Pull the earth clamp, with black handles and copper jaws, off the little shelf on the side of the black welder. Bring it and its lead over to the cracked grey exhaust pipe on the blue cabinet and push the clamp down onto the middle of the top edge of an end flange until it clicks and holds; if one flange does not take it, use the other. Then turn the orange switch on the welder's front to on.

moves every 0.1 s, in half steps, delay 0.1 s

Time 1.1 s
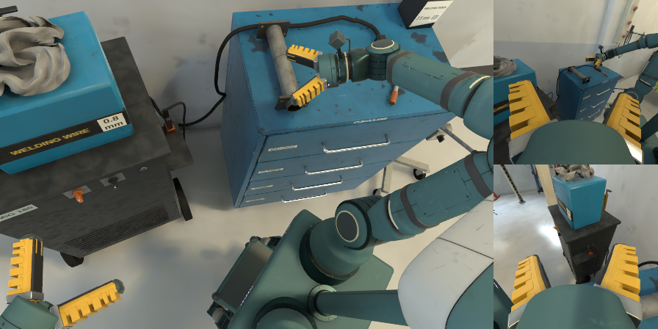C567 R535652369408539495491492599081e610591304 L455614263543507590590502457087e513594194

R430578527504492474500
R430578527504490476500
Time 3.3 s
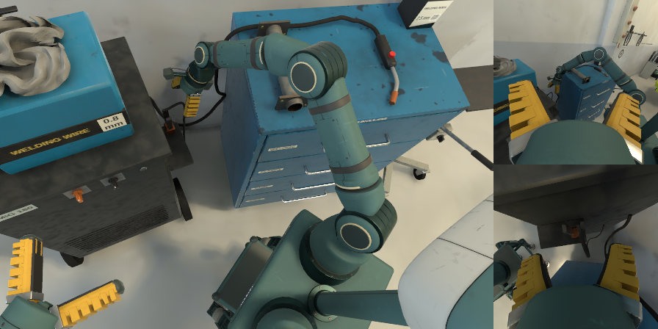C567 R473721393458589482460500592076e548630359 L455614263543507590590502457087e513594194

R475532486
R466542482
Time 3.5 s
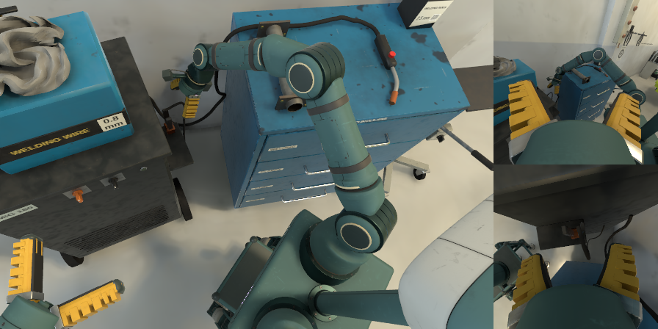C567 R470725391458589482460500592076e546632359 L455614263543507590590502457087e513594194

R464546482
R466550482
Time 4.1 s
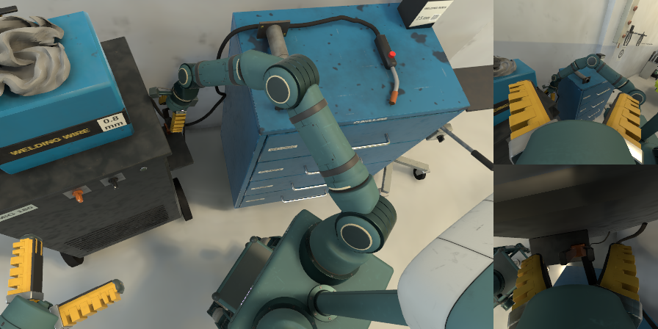C567 R461738387458589482460500592076e537643359 L455614263543507590590502457087e513594194

hold
hold
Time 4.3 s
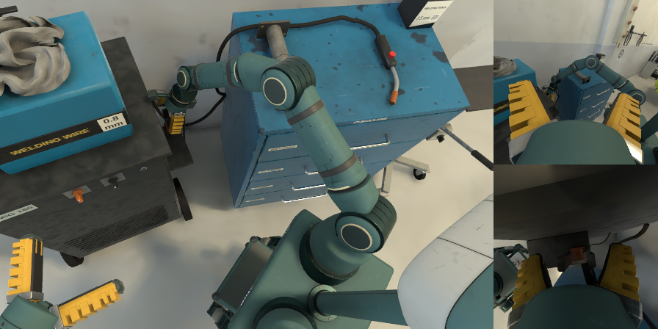C567 R461739387458589482460500592076e537644359 L455614263543507590590502457087e513594194

R500500500500500500460
R500500500500500500460
R500500500500500500460
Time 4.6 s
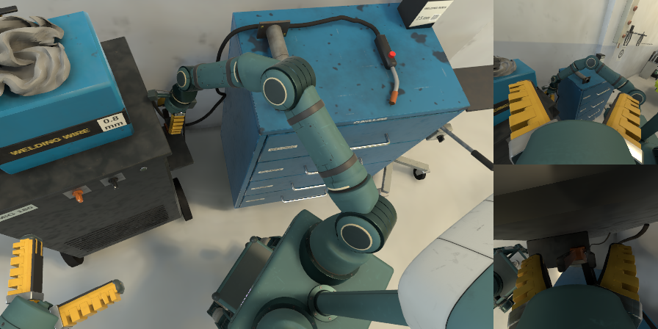C567 R461739387458589482460500592074e537644359 L455614263543507590590502457087e513594194

R500500500500500500460
R501500498500500500460
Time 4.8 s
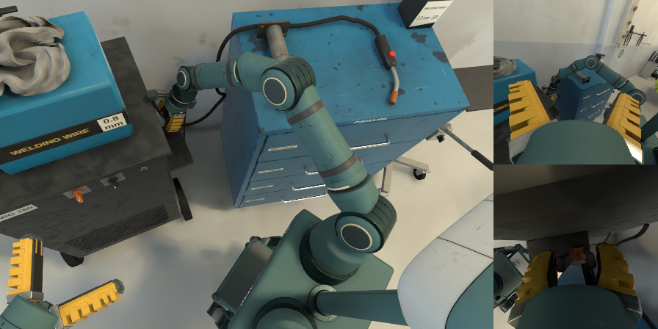C567 R461739387458589482460500592041e537644359 L455614263543507590590502457087e513594194

R501498496500500500490
R501498496500498500490
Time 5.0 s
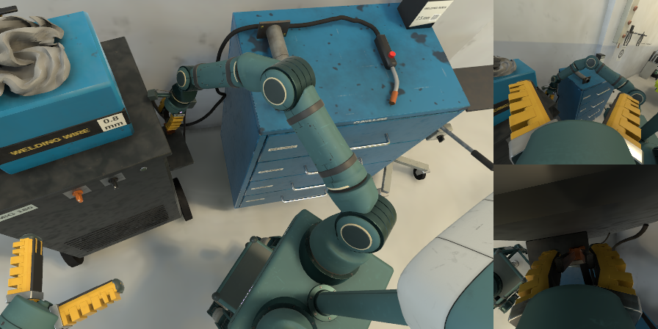C567 R461739387458589482460500592040e537644359 L455614263543507590590502457087e513594194

R501498496500498500490
hold
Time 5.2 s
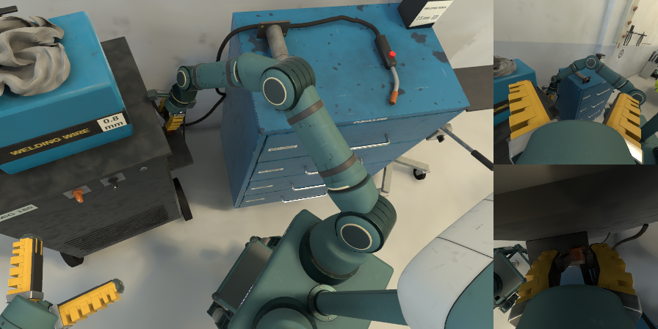C567 R461739387458589482460500592040e537644359 L455614263543507590590502457087e513594194

hold
hold
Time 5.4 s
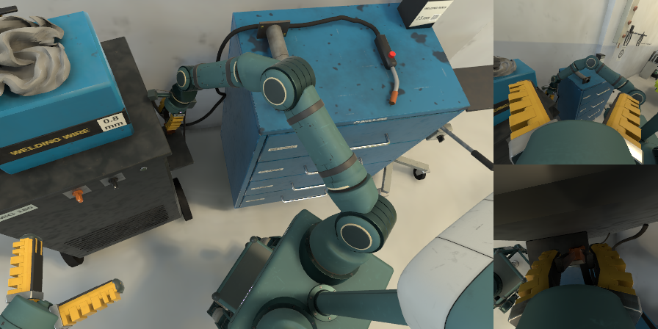C567 R461739387458589482460500592040e537644359 L455614263543507590590502457087e513594194

hold
R501486496
R503472497
R503450497e515470494
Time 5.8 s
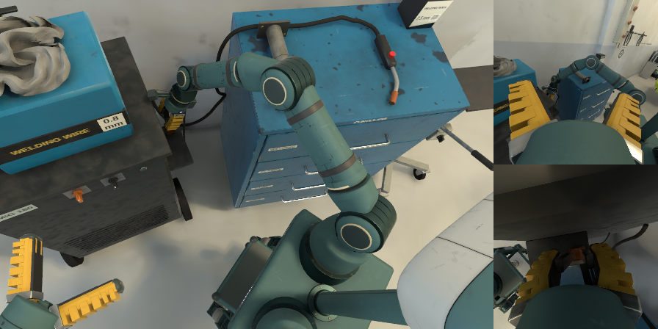C567 R461739387458589482460500592040e537642359 L455615264543507590590502457087e513594194

R506442500
R511430504
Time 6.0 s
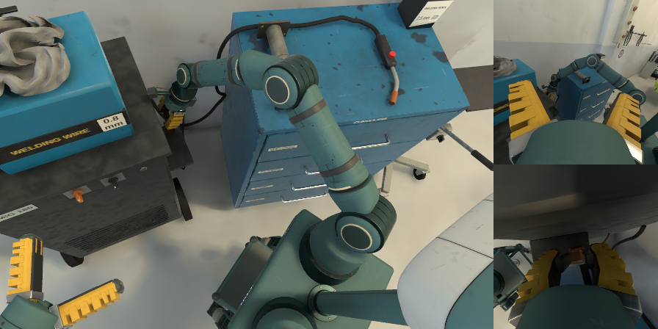C567 R461733387458589482459500591040e539638358 L455614263543507590590502457087e513594194

R520420504
R530410506
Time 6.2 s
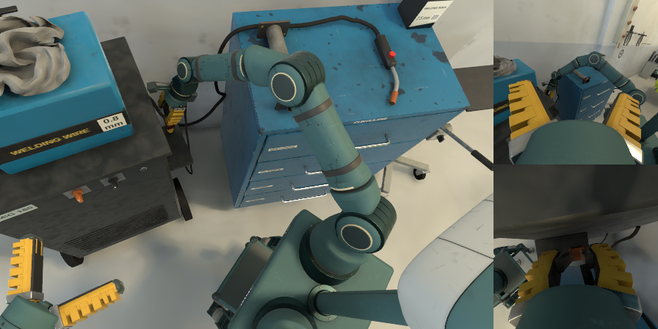C567 R463725387458589482459500591040e542633357 L455615264543507590590502457087e513594194

R538402506501502498500
R542402507499504497500
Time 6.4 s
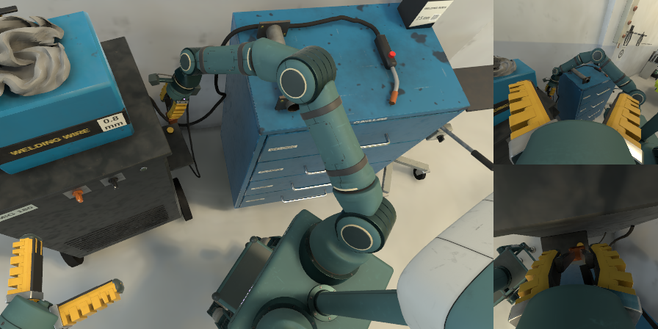C567 R466715388458589482460499591040e547626354 L455614263543507590590502457087e513594194

R542400507498504499500
R542402507500506500500
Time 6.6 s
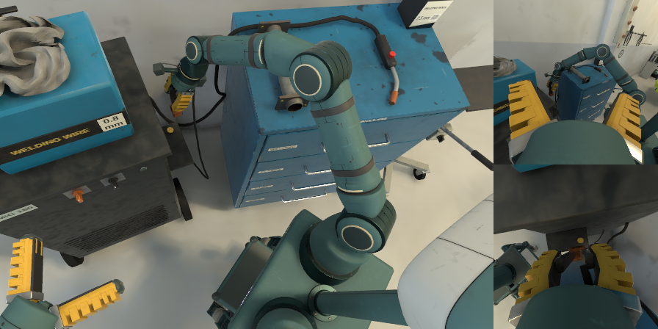C567 R471705388458589482461500592040e552620352 L455614263543507590590502457087e513594194

R544400508500506500500
R547400505500506500500
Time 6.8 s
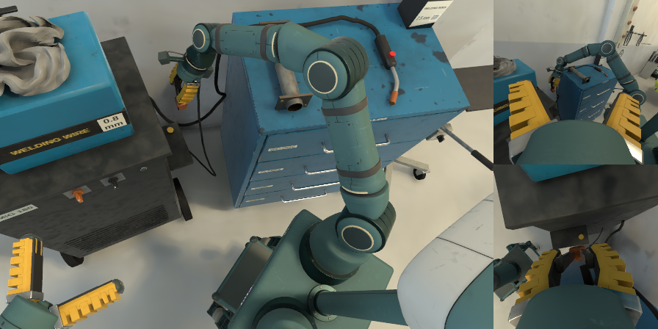C567 R476692389457589484464500593040e557614349 L455614263543507590590502457087e513594194

R551406504501506498500
R559410505501506498500
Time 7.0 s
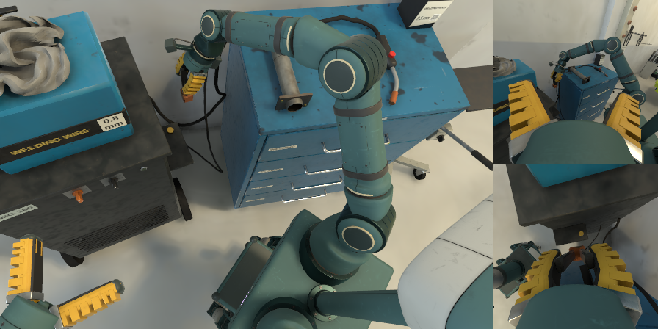C567 R480684390457589484465500594040e563609346 L455614263543507590590502457087e513594194

R568416504500506500500
R579424503500506500500
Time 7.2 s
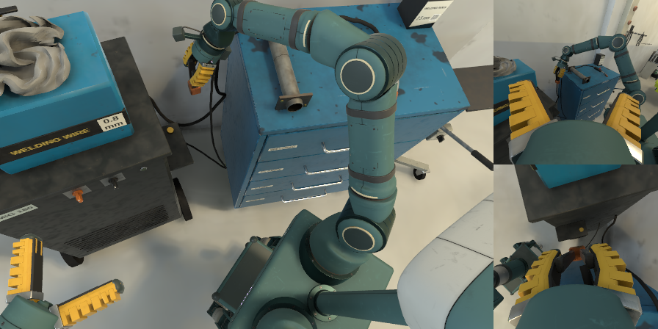C567 R489673390456589486468500595040e570604342 L455614263543507590590502457087e513594194

R586436501501506498500
R593448499499506497500
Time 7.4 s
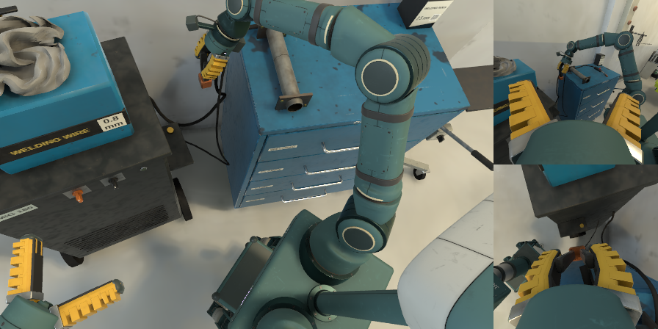C567 R496667390456589487470499595040e577601339 L455614263543507590590502457087e513594194

R598458497498506499500
R604470496500506500500
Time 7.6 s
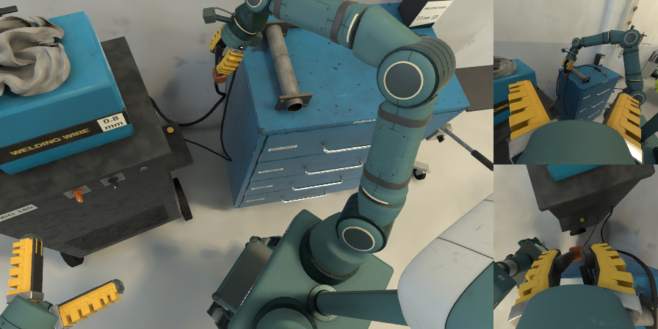C567 R505662390456589487472500596040e585598335 L455614263543507590590502457087e513594194

R607480495500506500500
R607492493501506498500
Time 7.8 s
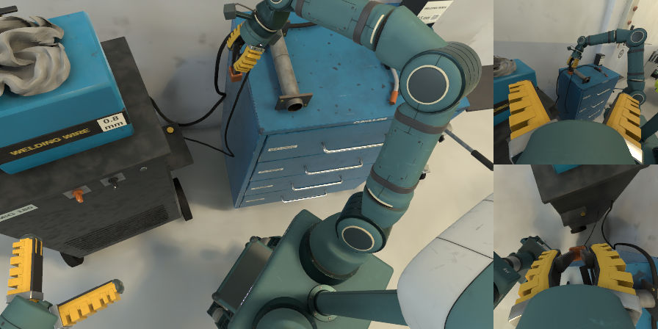C567 R516660389456589488474500597040e593596331 L455614263543507590590502457087e513594194

R607500493501506498500
R604504492501506498500
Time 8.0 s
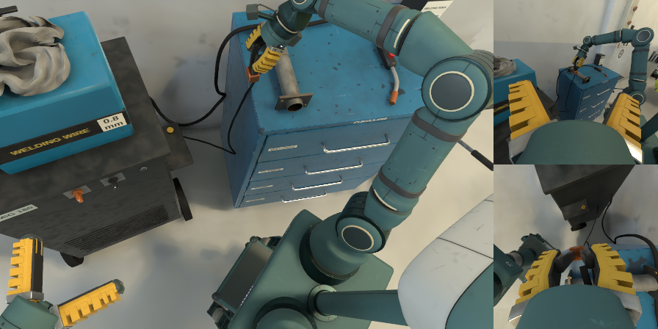C567 R528659388455589490476500597040e600595327 L455614263543507590590502457087e513594194

R599504493498506499500
R589504491498504499500
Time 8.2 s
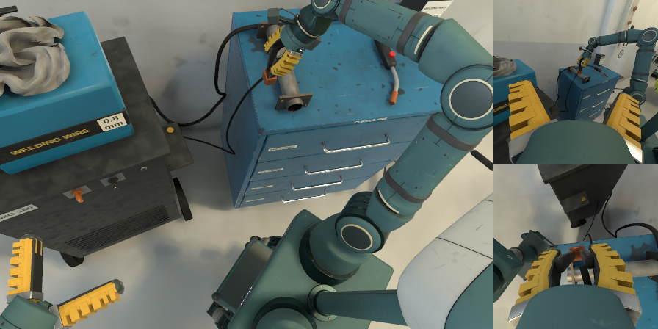C567 R539660388455589491479499598040e606594322 L455614263543507590590502457087e513594194

R578504494501504498500
R564504496
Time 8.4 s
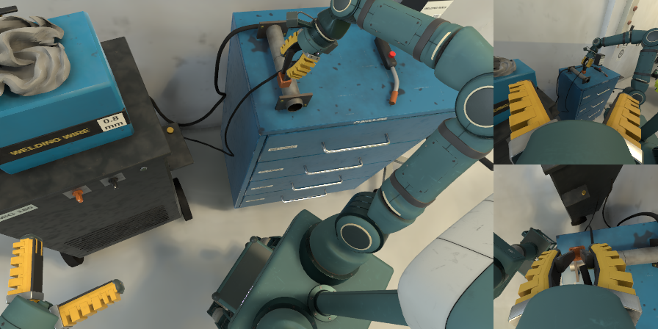C567 R548660387455589491480500598040e610594319 L455614263543507590590502457087e513594194

R547502497
R528502499
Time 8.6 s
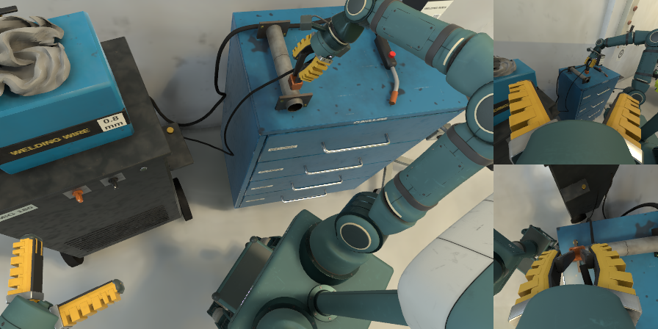C567 R554661386455589492481499598040e612594317 L455614263543507590590502457087e513594194

hold
hold
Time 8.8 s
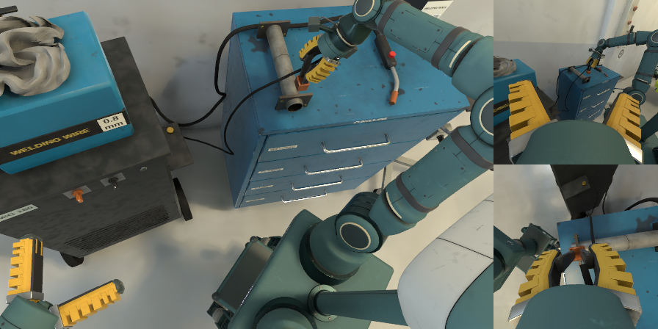C567 R556661386455589492481500598040e612594317 L455614263543507590590502457087e513594194

hold
R499514497
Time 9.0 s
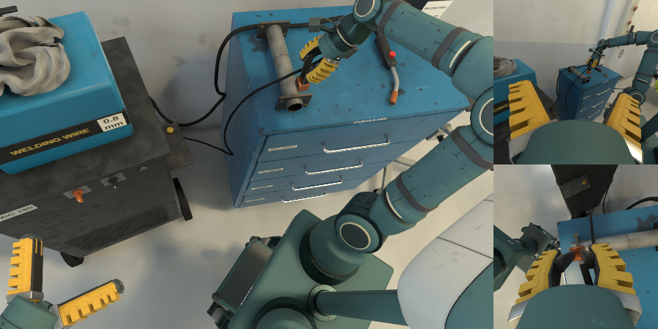C567 R556661386455589492481500598040e612594317 L455614263543507590590502457087e513594194

R497530497
R497538497
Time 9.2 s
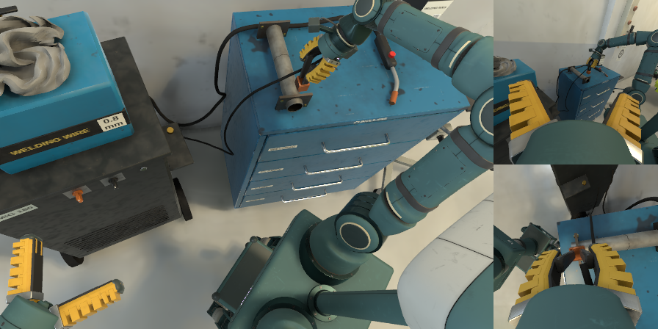C567 R556663386455589491481500598040e612594317 L455614263543507590590502457087e513594194

R498534499
R500528500
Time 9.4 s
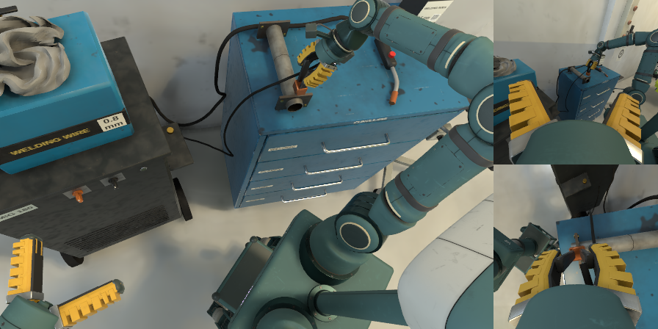C567 R556667386455589492481500598040e611594318 L455614263543507590590502457087e513594194

R501520498
R501516498
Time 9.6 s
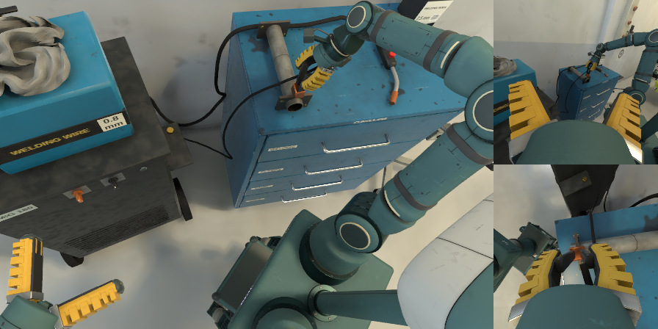C567 R556670386455589492481500598040e610594319 L455614263543507590590502457087e513594194

R500514500
R500516500
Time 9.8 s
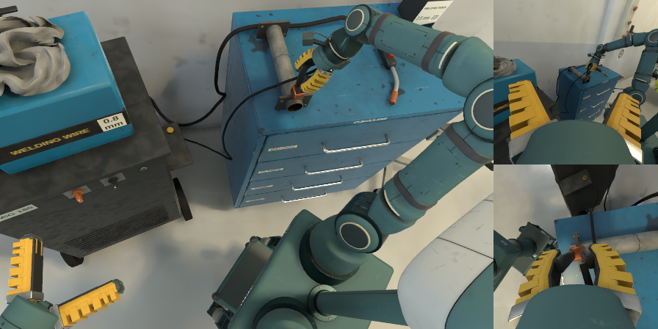C567 R556671385455589492481499598040e610594319 L455614263543507590590502457087e513594194

R500522500
R499522502
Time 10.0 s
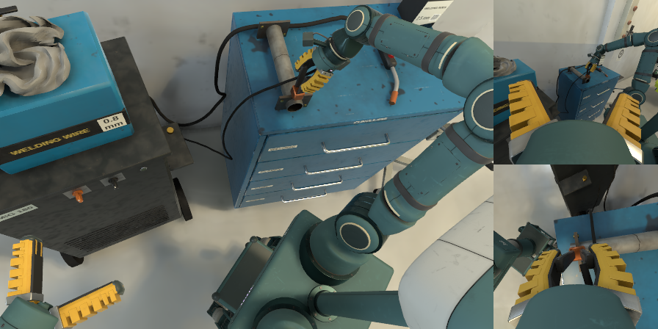C567 R556672385455589492481499598040e610594320 L455614263543507590590502457087e513594194

R500520500
hold
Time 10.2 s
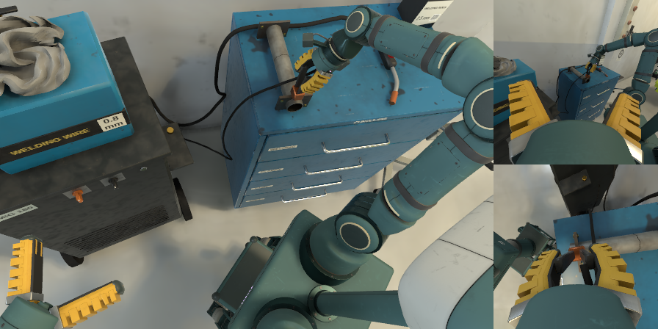C567 R556672386455589492481499598040e610594320 L455614263543507590590502457087e513594194

hold
R500508500
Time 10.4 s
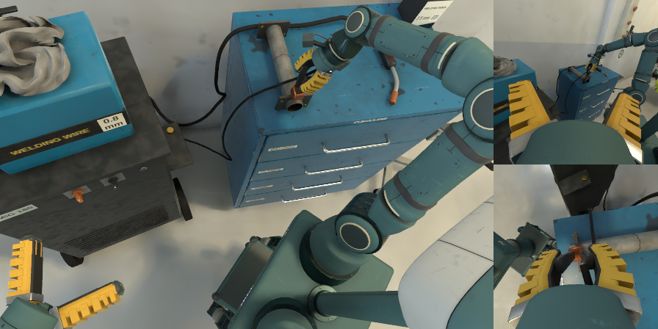C567 R556672386455589492481499598040e610594320 L455614263543507590590502457087e513594194

R500502500
R500496500
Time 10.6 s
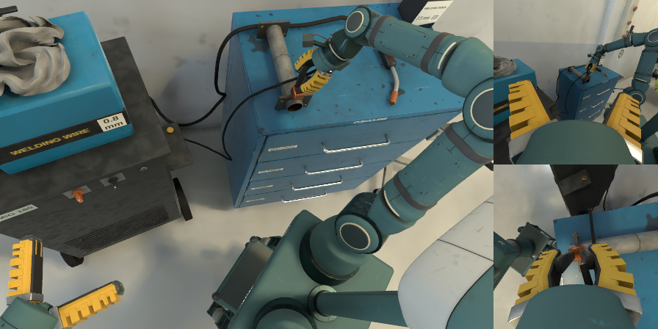C567 R556672386455589492481499598040e610594319 L455615263543507590590502457087e513594194

R500490500
hold
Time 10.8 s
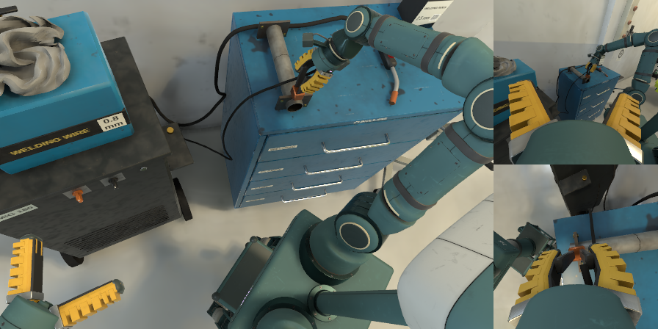C567 R556672386455589492481499598040e610594319 L455614263543507590590502457087e513594194

hold
hold
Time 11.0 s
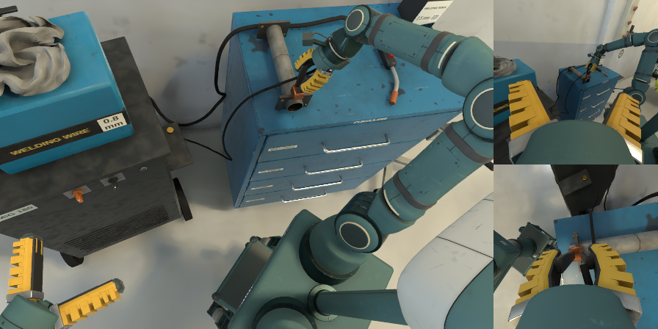C567 R556671386455589492481500598040e610594319 L455614263543507590590502457087e513594194

R501498498
R500504500500498500533
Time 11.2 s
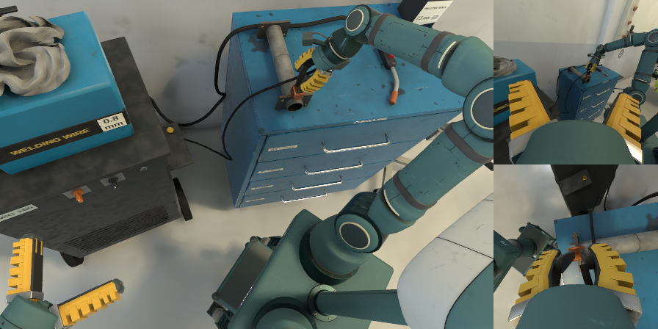C567 R556672386455589492481500598040e610594319 L455614263543507590590502457087e513594194

R500504500
hold
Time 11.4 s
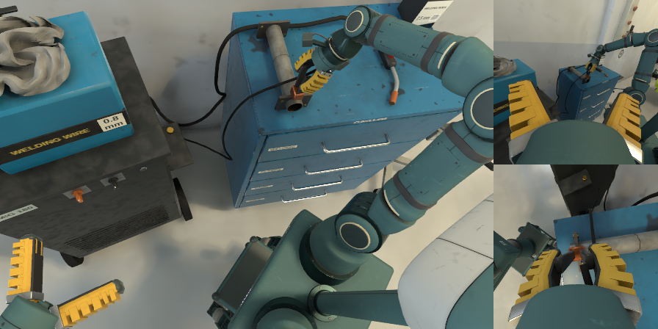C567 R556672386455589492481499598040e610594320 L455614263543507590590502457087e513594194

hold
hold
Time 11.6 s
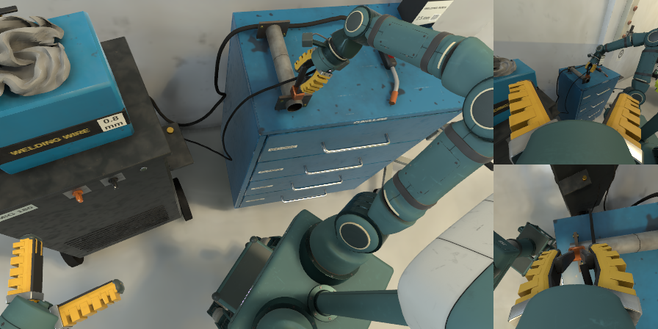C567 R556672386455589492481499598054e610594319 L455614263543507590590502457087e513594194

hold
hold
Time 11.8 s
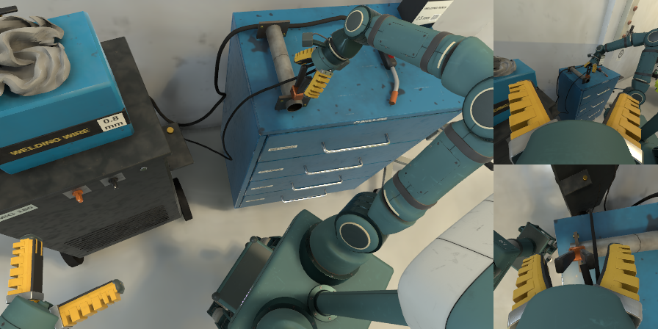C567 R556672386455589491480500598076e610594320 L455614263543507590590502457087e513594194

hold
R502498501
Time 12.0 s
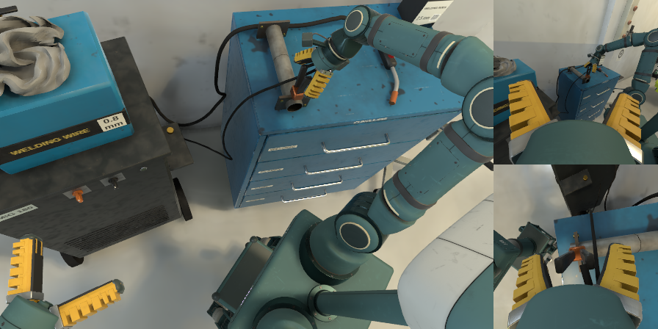C567 R556672386455589491480500598076e610594320 L455614263543507590590502457087e513594194

R512480502
R522458503
